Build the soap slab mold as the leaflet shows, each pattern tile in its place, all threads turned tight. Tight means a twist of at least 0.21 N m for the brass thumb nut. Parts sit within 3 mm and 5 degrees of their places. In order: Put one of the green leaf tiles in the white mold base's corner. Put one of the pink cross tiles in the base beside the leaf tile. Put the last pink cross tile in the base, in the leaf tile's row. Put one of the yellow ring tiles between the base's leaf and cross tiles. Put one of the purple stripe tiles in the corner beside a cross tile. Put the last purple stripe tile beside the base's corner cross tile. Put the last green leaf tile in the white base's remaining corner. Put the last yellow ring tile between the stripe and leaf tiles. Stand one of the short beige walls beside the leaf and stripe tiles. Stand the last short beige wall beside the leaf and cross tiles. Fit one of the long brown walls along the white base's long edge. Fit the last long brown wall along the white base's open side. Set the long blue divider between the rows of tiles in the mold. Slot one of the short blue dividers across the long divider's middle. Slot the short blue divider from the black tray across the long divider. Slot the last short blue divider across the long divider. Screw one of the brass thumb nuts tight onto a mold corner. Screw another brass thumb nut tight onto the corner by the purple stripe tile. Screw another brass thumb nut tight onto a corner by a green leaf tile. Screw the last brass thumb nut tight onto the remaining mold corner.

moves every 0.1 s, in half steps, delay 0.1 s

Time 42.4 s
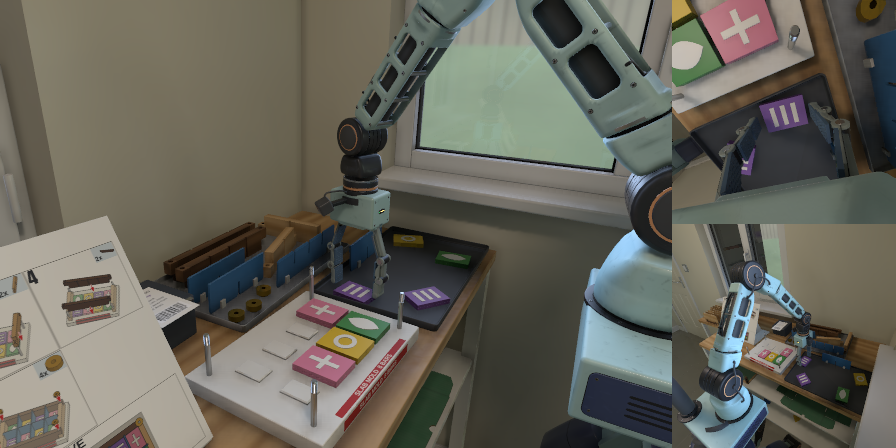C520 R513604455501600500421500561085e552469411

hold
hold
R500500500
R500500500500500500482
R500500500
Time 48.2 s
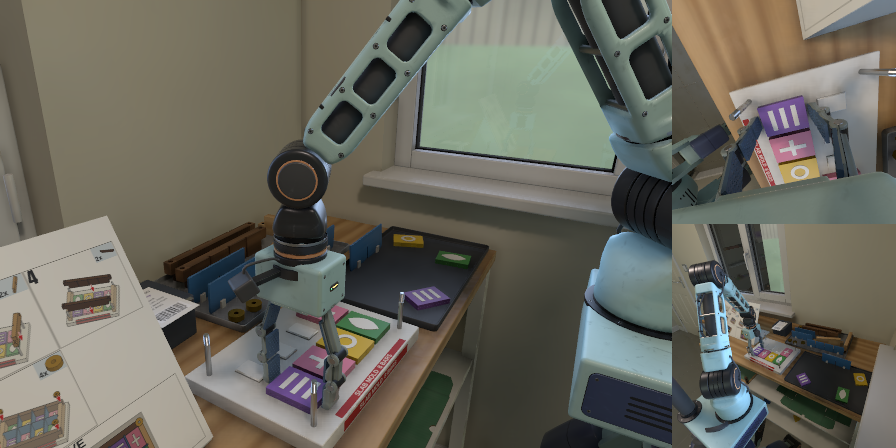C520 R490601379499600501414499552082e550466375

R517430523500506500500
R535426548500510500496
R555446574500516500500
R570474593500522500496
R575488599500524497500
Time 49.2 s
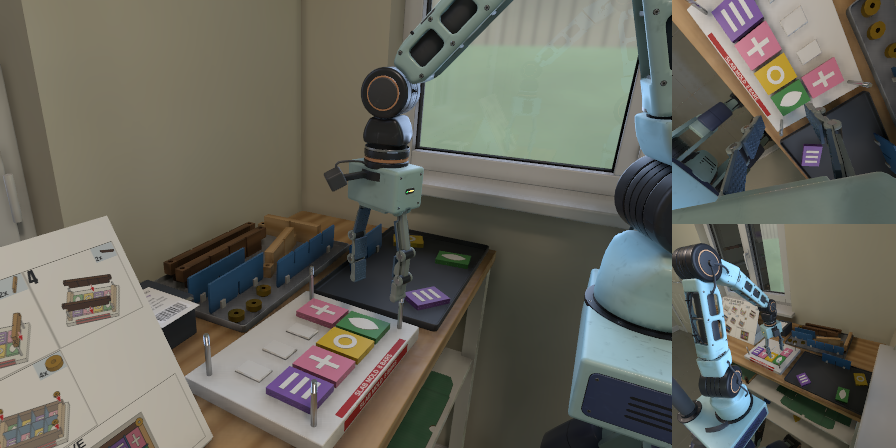C520 R520581418499600500436499576072e578452388

R575490599501522499500
R570490598500522497497
R573498601500526497500
R570514593501524499500e483506522
R550550567501516499500
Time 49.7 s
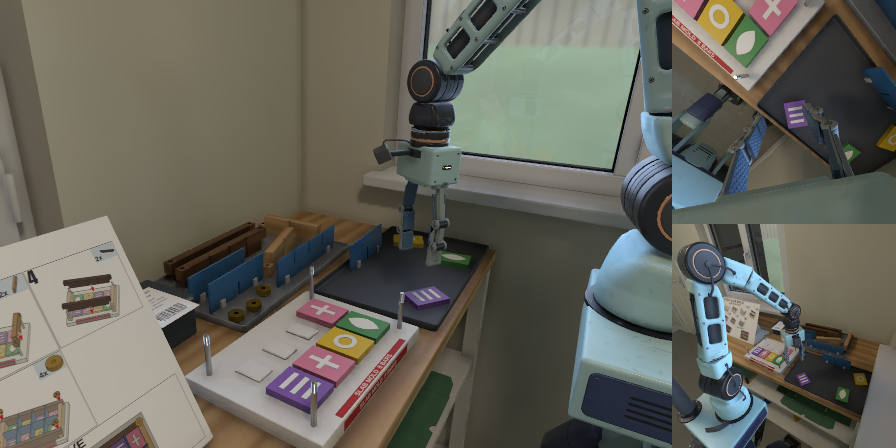C520 R541580445500600499455500589066e584451394

R528584538
R512584519
R503558505503500500500
R500530500
hold
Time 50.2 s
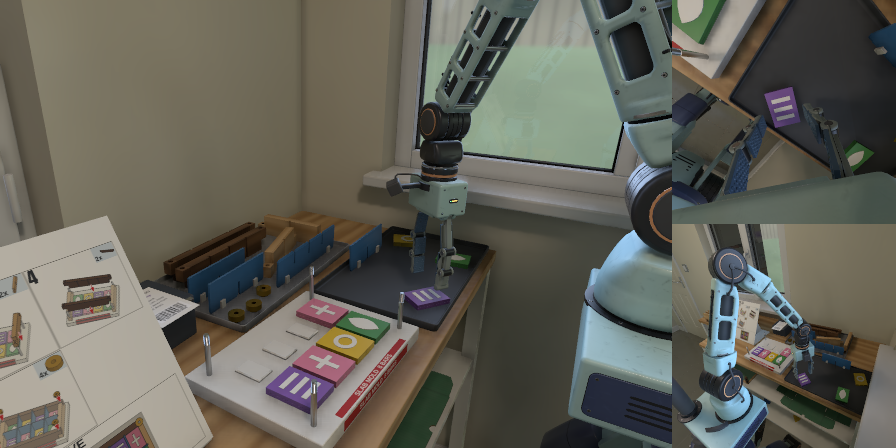C520 R547597452500600500459500591066e570457404

R499500499
hold
hold
hold
R499518499
R498534496
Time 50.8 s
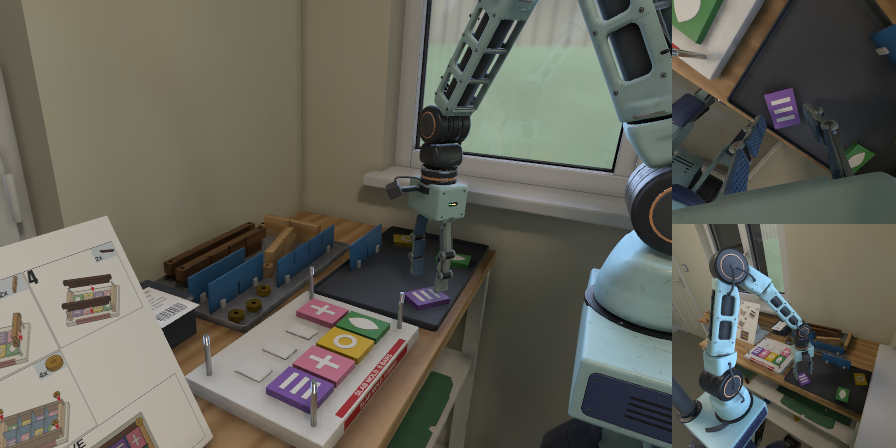C520 R547597452500600500459500591066e570458404

R500536497
R501528499500502500500
R500516500
hold
hold
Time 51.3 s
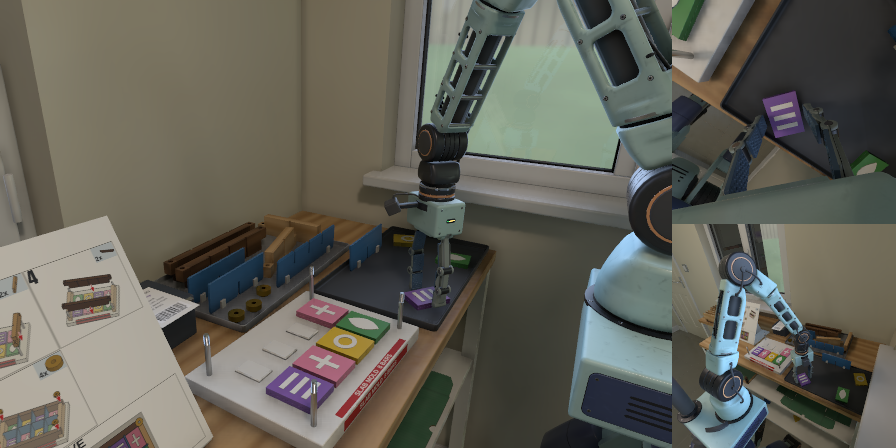C520 R546605452500600500460500591066e565461408

R500498500500500500481
hold
hold
hold
hold
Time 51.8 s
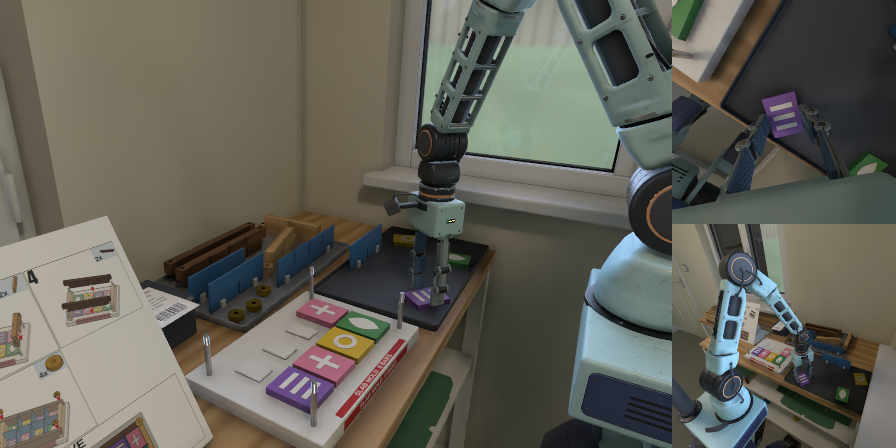C520 R546605452500600500460500591053e565461408

hold
R500500500500500500493
R500500500500500500504
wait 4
R496476499
R488454492500504500500
R454454470500520500500
R419466446500540500500
R400476434500548497500
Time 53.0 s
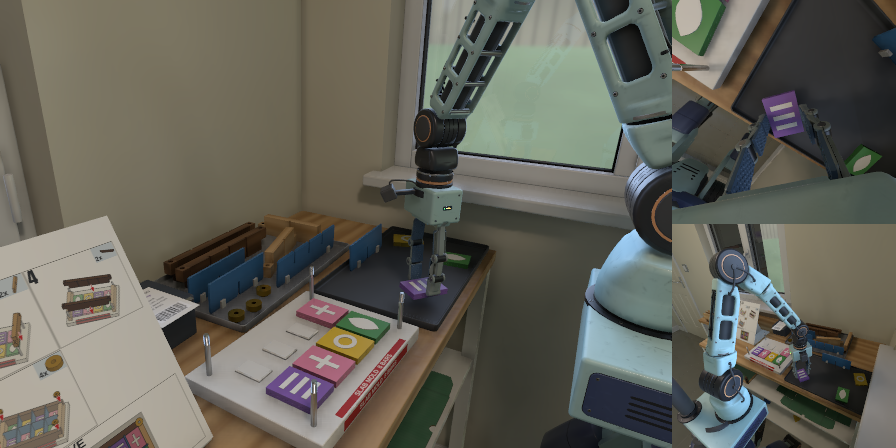C520 R542598449500600500466500594053e568458402

R396480430499550499500e462510444
R397484432499550501500
R394484432499552501500
R394484432499552501500
R397486432499550501500
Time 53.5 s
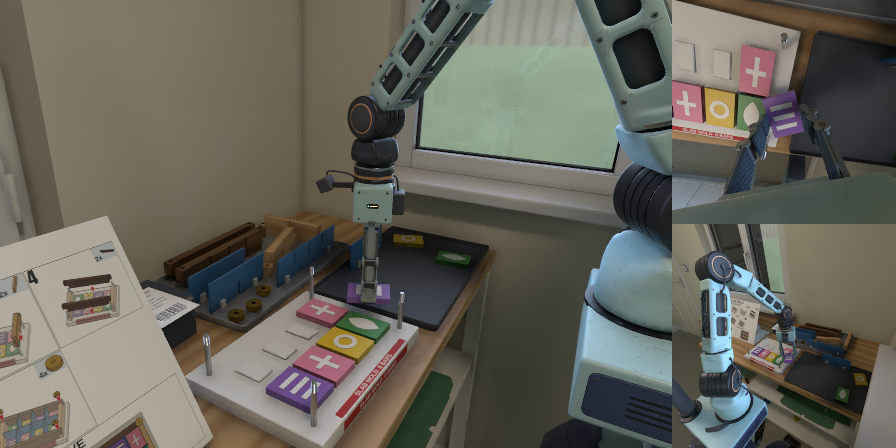C520 R513592431501600500513500599053e558461387

R399492433499550501500
R410502441500546500500e454536456
R443522462499530501500e460534470
R477536484e473524492
R496526499e486510504
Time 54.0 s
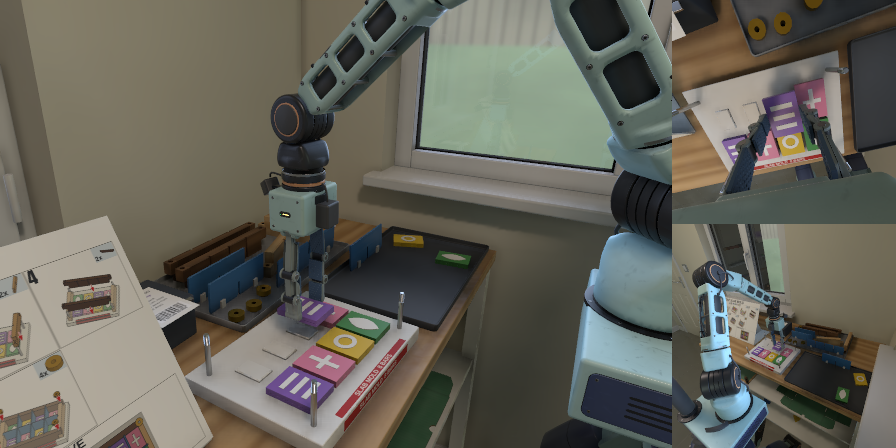C520 R489592415502600500551499586053e546469375

R501510501e496502504
R501500501500500500500
hold
hold
hold
R500504500504500498500
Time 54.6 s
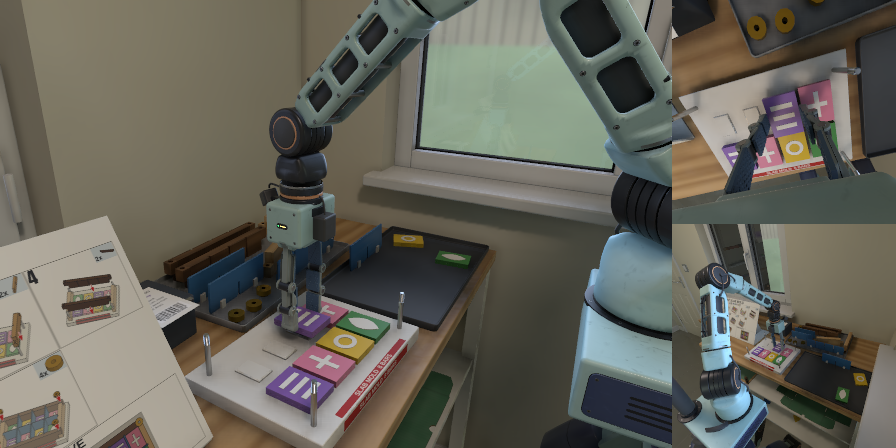C520 R488595415500600499552500585053e545470376

R499508499510500495500
R499510499510500495500
R500510500507500498500
R501510501
R500510500
